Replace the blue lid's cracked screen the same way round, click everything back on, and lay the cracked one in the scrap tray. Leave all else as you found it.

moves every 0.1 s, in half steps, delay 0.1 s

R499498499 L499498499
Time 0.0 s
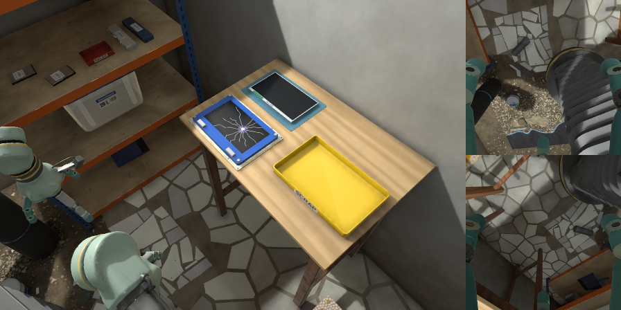C555 R445674284500600500414500551142t500418647i571541647m429541647e486636231 L382672338500600500586500449142t500582647i571459647m429459647e314619355

B502500499
B506499498
R497498500 L497498500 B511499495
B517498493
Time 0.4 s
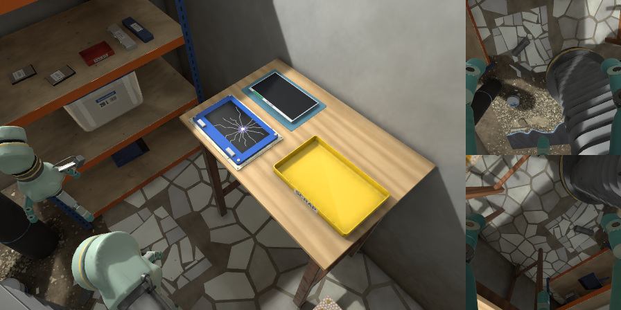C555 R446674284500600500414500551142t500418647i571541647m429541647e487636231 L382672338500600500586500449142t500582647i571459647m429459647e315619356

B524498490
B530497487
R500498500 B535496485
B540495483
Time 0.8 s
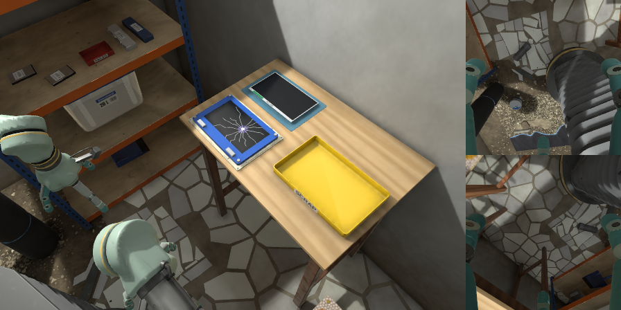C555 R453674289500600500415500553142t500418647i571541647m429541647e492636235 L392672346500600500585500447142t500582647i571459647m429459647e323619363

B545495481
B550496477
B553495477
B556494475
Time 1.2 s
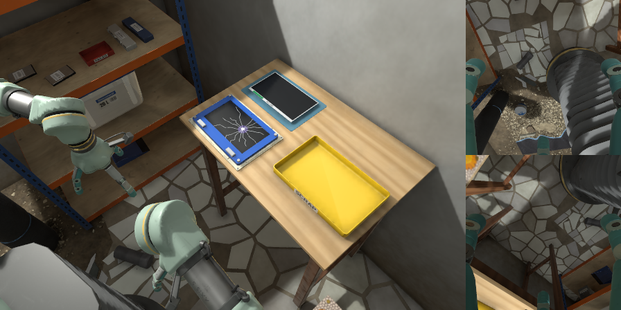C555 R468674298500600500418500558142t500418647i571541647m429541647e503636241 L409672357500600500582500442142t500582647i571459647m429459647e339619378

B558494474
B560493475
B562492474
B563491474
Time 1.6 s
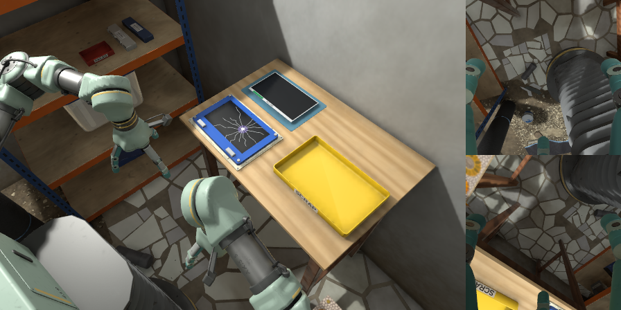C555 R483674307500600500422500563142t500418647i571541647m429541647e516636249 L428672370500600500578500437142t500582647i571459647m429459647e364619396

B563491474
B563492474
B562492473
B560493474
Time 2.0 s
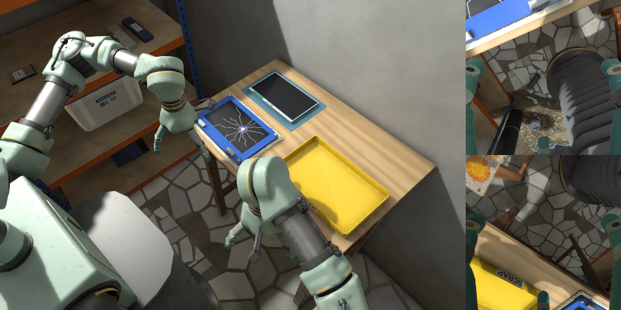C555 R507674317500600500428500569142t500418647i571541647m429541647e533636255 L458672384500600500572500431142t500582647i571459647m429459647e392619414

B558493475
B555494477
B552494478
B548494479
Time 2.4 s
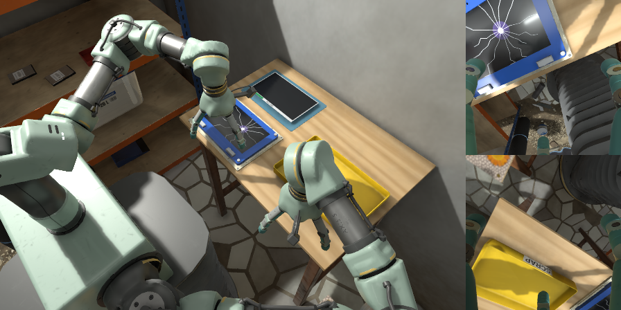C555 R527674324500600500432500574142t500418647i571541647m429541647e549636261 L482672394500600500568500426142t500582647i571459647m429459647e419619429

B544494481
B539495483
B534497486
B528497488
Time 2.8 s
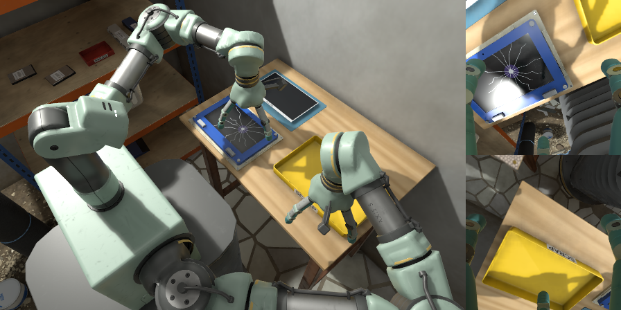C555 R542674328500600500436500577142t500418647i571541647m429541647e561636264 L501672401500600500564500423142t500582647i571459647m429459647e440619439

B522498490
B516498493
B511499495
hold
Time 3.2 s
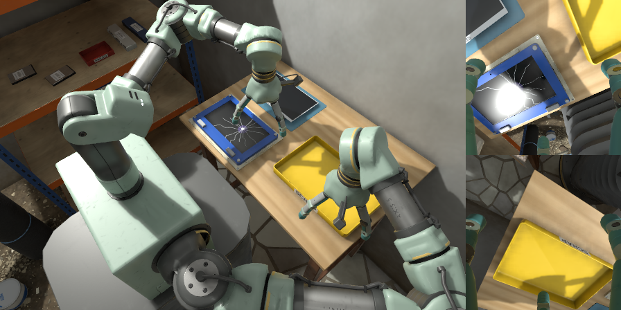C555 R549674330500600500438500579142t500418647i571541647m429541647e568636265 L510672404500600500562500421142t500582647i571459647m429459647e452619444

hold
hold
hold
hold
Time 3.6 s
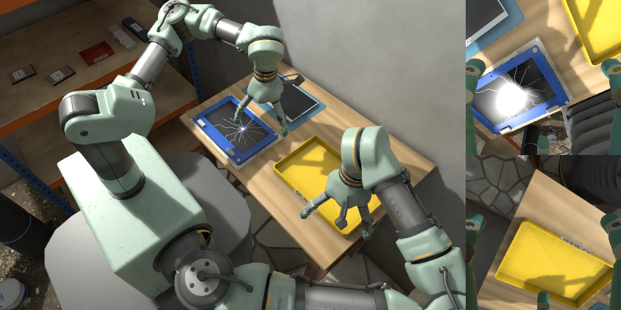C555 R549674330500600500438500579142t500418647i571541647m429541647e569636266 L510672403500600500561500421142t500582647i571459647m429459647e454619445

hold
hold
hold
hold
hold
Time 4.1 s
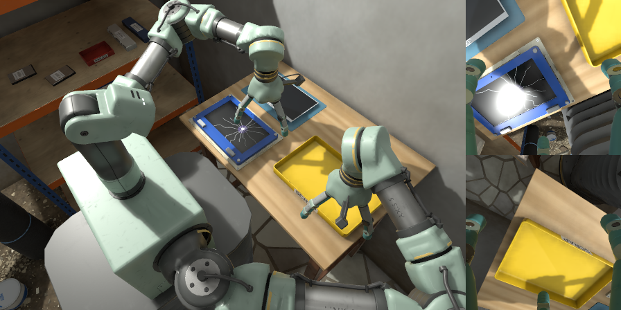C555 R550674330500600500438500579142t500418647i571541647m429541647e569636266 L511672404500600500562500421142t500582647i571459647m429459647e454619445

hold
hold
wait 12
R470506531500484500500t500508500i493496500m507496500 L485506515498488499500t500492500i493504500m507504500
R441516564500466500500t500512500i490494500m510494500 L474516532496476498500t500488500i489506500m511506500
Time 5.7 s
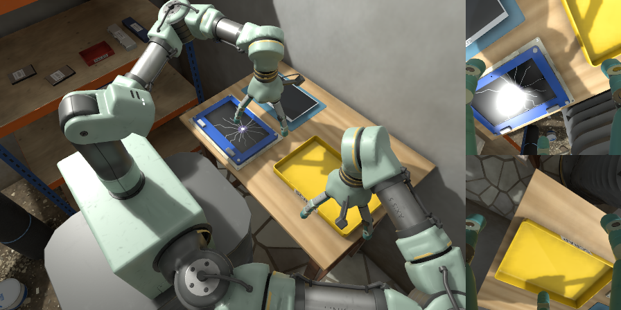C555 R550674330500600500438500579142t500418647i571541647m429541647e569636266 L511672404500600500561500421142t500582647i571459647m429459647e454619445

R409528605500446500500t500511500i490494500m510494500 L457530556492458499500t500489500i490506500m510506500
R390534630500436500500t500509499i491495499m509495499 L446540573488448497500t500491500i491505500m509505500
R379538640500430500500t500506500i491495500m509495500 L438546580486440496500t500494500i490506500m510506500
R374540641500428500500t500505500i491495500m509495500 L435546583488436497500t500495500i490506500m510506500
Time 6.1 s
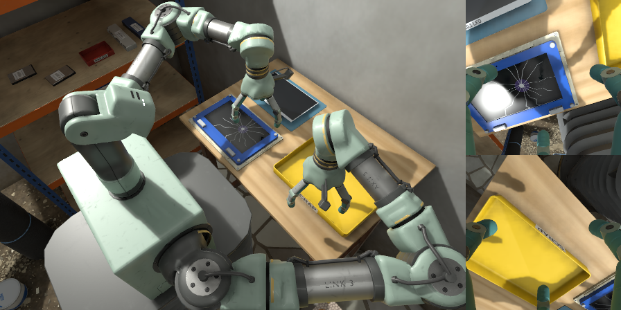C555 R537679345500600500420500559117t500433647i557533647m443533647e570637283 L505677412501600496577497436118t500568647i558466647m442466647e446623449

R374540641500428500500t500505500i490494500m510494500 L434546581488434497500t500495500i491505500m509505500
R374540641503428499500t500507500i490494500m510494500 L436546582488434497500t500493500i490506500m510506500
R376540641502428501500t500508500i490494500m510494500 L436546582488436497500t500492500i490506500m510506500
R378540638502428501500t500508500i490494499m510494499 L438546581488438497500t500492500i490506500m510506500
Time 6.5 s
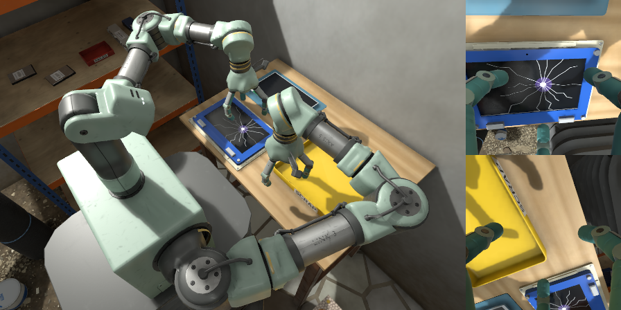C555 R518685368500600499403500524095t500440647i546526647m454526647e564639313 L495684425505599490594492467095t500560647i546473647m454473647e429632456

R386536628502432501500t500508500i490494495m510494495 L444540572490444498500t500492500i490506495m510506495
R399532612502440501500t500508500i490494491m510494491 L454532559492452499500t500492499i490506490m510506490
R432520576502460501500t500509500i488494487m512493487 L469520537t500491500i489506487m511506487
R464510539502478501500t500511495i490494490m510494490 L484510517498484499500t500489496i490505490m510505490
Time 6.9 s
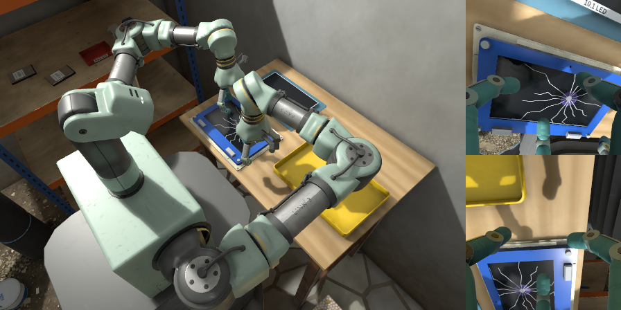C555 R500691388500600499401500488068t500450647i533519640m467519640e551640337 L487691436510599486599490497068t500550647i533481640m467481640e413639458

Rt500512491i491495494m509495494 Lt500488492i490505495m510505495
Rt500512488i491495498m509495498 L500498496500498500500t500488489i491505498m509505498
Rt500513491i490494500m510495500 L500496496t500488489i495503499m505503499
Rt500510494i496497500m504498500 Lt500490493i495503499m505503499
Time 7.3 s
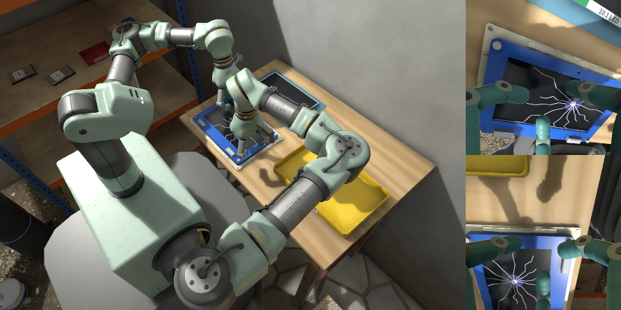C555 R497692391500600499402500482044t500463638i523513633m477513633e547640342 L486692438511598486599489501044t500537639i523486633m477486633e410641458

Rt500507497i496497500m504497500 Lt500492497i497502500m503502500
R499496497t500505499 Lt500494499i497502500
R498494495t500504500 L500494496t500495500
Rt500504500 Lt500496500m501501500
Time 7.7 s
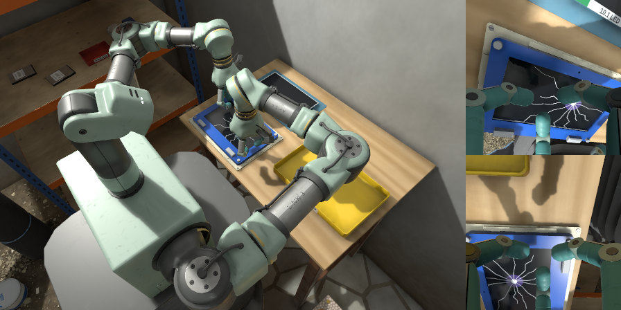C555 R497692392500600500402500482026t500475633i517509633m483509633e547640342 L485692438511598486599489502028t500525632i518489633m482489633e410641458

Rt500503499i497499499m503499499 Lt500497499i498501498m502502498
Rt500509496i489494493m511494493 Lt500493497i492505495m508505495
Rt500502500i498499499m502499499 Lt500499499i498502499m502501499
Rt500507497i492496495m508496495 Lt500495498i494504497m507504497
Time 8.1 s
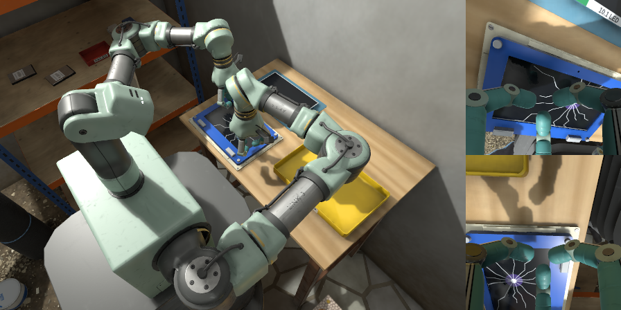C555 R497692391500600500402500482013t500482631i511506630m489506630e547640342 L485691438511598486599489502018t500519631i513492630m486492630e410640458

Rt500500502i506503503m494504503 Lt500501502i505497503m496497503
R496500494500488500500i505503503m495503503 L500498489t500501502
R488504488500466500500 L504502476i505497503
R480510481500442500500e499504502 L508508456
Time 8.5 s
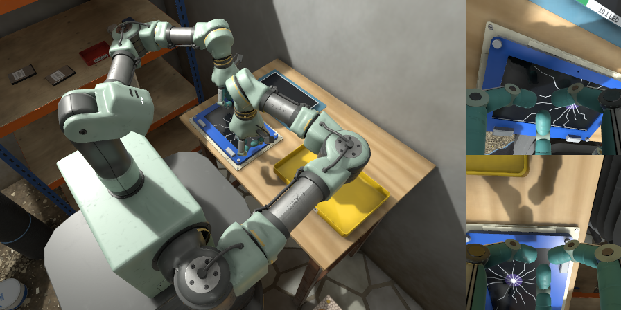C555 R497692391500600500402500480016t500483632i514508631m486508631e547640342 L485691437511598486599489502021t500519632i516491632m485491632e410640458

R472514478502424501500 L513514438
R470516474502414501500 L514518424
R470518474502410501500 L516520420
R473522476500408500500 L513524427
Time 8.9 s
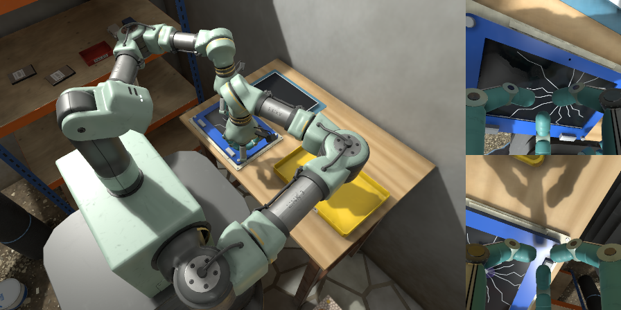C555 R493694388500600500417500444019t500482632i515509632m485509632e546640343 L487694428511598486599489501023t500520633i517490632m483490632e414642458

R479526483500410500500 L509528447
R486530488500420500500 L506530470
R492532492500440500500 L502528486
R496526494500462500500 L500520494
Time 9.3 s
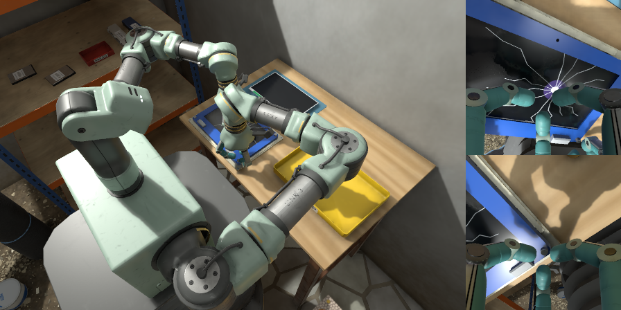C555 R490699386500600500452500412019t500482632i515509632m485509632e546639343 L489699421511598486599489502023t500520633i517490632m483490633e419645458

R499516497502480501500
R499506497
hold
R500498496500500500500
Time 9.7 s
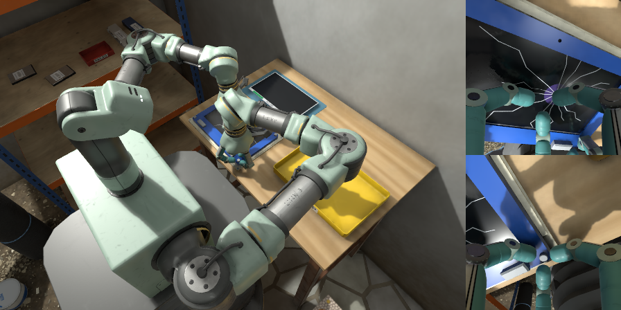C555 R490702386500600500463500407019t500482632i515509632m485509632e546640343 L489701420511598486599489502023t500520633i517490632m483490633e419646458

hold
R501498498t500505500i497498500m503498500
Ri496498500m504498500
R501500498t500505500i496498500m504498500
R499500497t500504500i496498500m504498500
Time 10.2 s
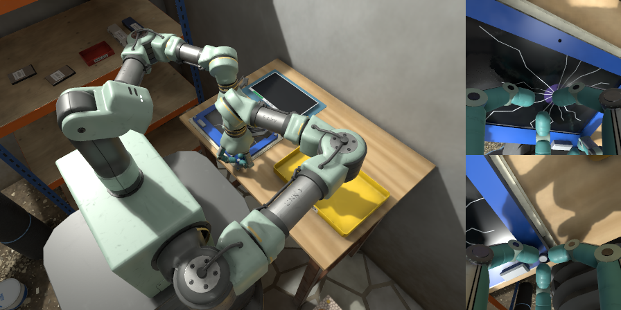C555 R490702385500600500463500407012t500486632i513507632m488507632e546640343 L489701420511598486599489502023t500520633i517490632m483490633e419646458

R499502497t500504500i496498500m504498500
R499504497t500504500i496498500m504497500
Rt500499500i496497500m499500500 L499500497
R500504496t500502498i496498497m504497497 L499510497
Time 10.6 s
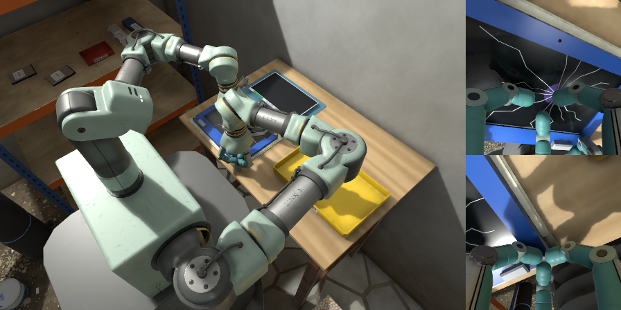C555 R490702386500600500463500407006t500490633i509506633m490506633e546640343 L489701420511598486599489502023t500520633i517490632m483490633e419646458

Rt500506496i492495493m509495493 L498520499
R499504497t500510494i489494490m513493490 L498528499
Rt500509494 L498532499503500499500
L498536499
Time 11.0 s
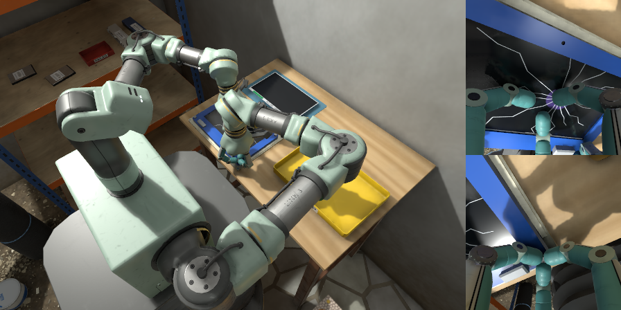C555 R490703385500600500463500407004t500490632i509505632m491506632e546640343 L489703420511598486599489502023t500520633i516491631m483490633e419648458

R499502497 L499542497i503499504
R501496498 L499544497i504498505m500500501
R501488498 Li505498507
R501480498 Li506498506m499499502
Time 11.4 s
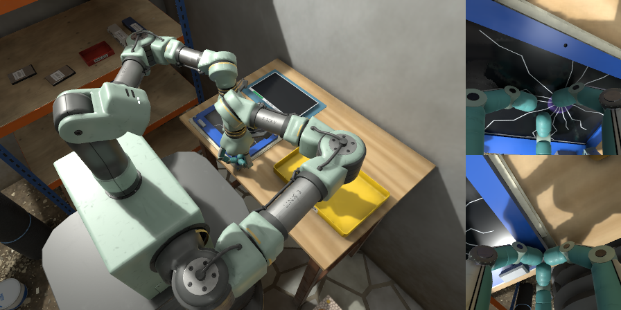C555 R490702385500600501463501407004t500490632i509505632m491505632e546640343 L489704421512599490599488501020t500519631i513491627m483491630e419648458

R500474500 Lt500497499i501500503m503501500
R500472500 Lt500493497i497503500m508504497
R500478500t500507495i491495493m509494493 Lt500492496i495505499m510505495
Rt500506495i493496494m507495494 Lt500494498
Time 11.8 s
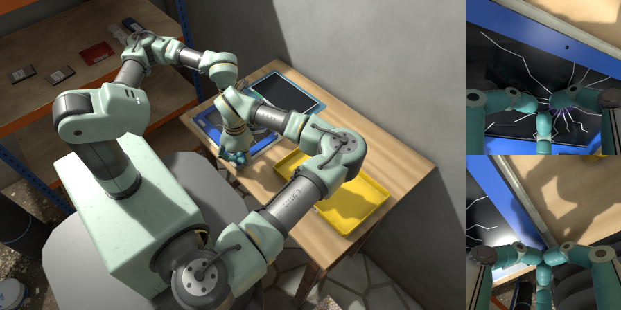C555 R490699385500600500463500407004t500490632i508505632m491506632e546638343 L489705422511599491599489502012t500515629i511492625m488494628e419648458

Lt500499501i499502504m503501500
Lt500503502i502501506m498498503
Lt500505503i504500507m495497504
Lt500506503i505499508m494496504
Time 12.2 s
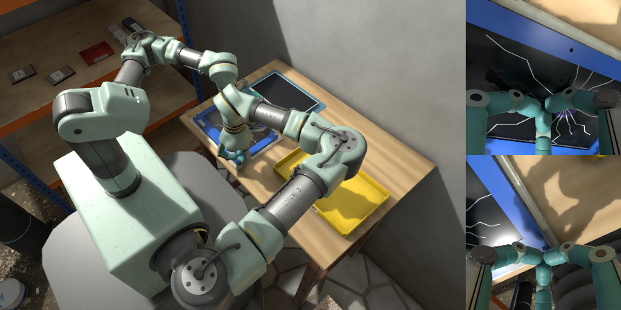C555 R489698385500600500463500407004t500490632i509505632m491505632e546637343 L488705422511599491599489502005t500512628i509493623m493496626e419648458

L501534487t500505504i505499508m494496505
Li505499508m494497505
Lt500504503i505499507
R504500502 Lt500504503i505499507m494497504
hold
Lt500504503i505499507m494497504
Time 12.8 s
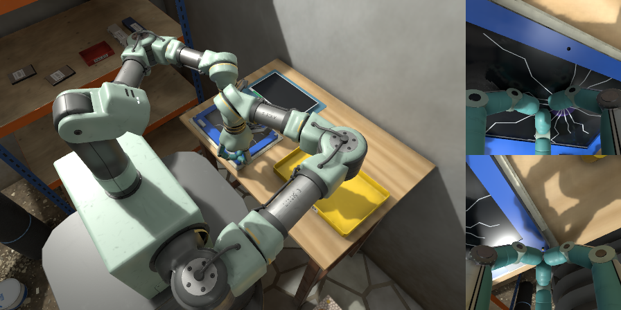C555 R489698385500600500463500407004t500490632i509505632m491505632e546637343 L489705422511599491599489502011t500515629i511492625m490494628e420648458

hold
hold
R519490475 Li505499506
R536482450
R561482415
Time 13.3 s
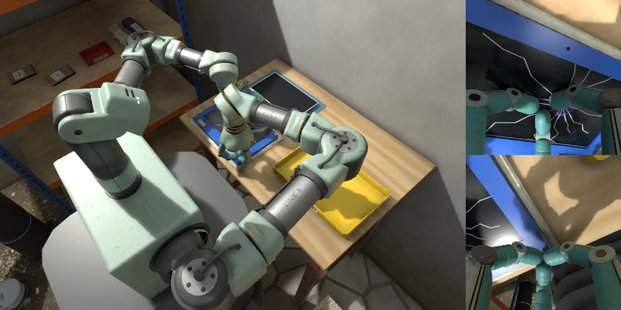C555 R490698385500600500463500407004t500490632i509505632m491505632e546637343 L489704422511599491599489502013t500516629i511492626m488493628e420648458

R579488392
R590496377i493496495m506494495
R592502373
R583520385498500499500
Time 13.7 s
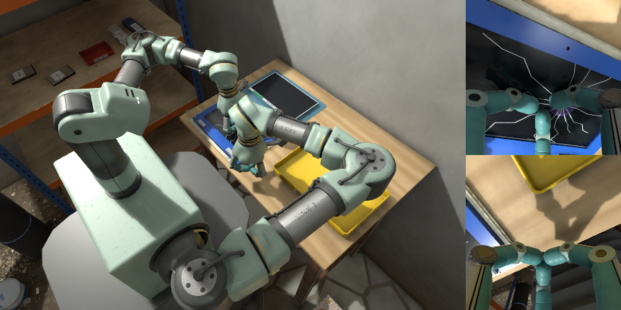C555 R501696371500600501463501407004t500490632i509505632m491505632e557636328 L489704422511599491599489502013t500516629i511492626m488493628e420648458

R568540405 Li505499506m495498504
R544554436
R523556466
R509540489
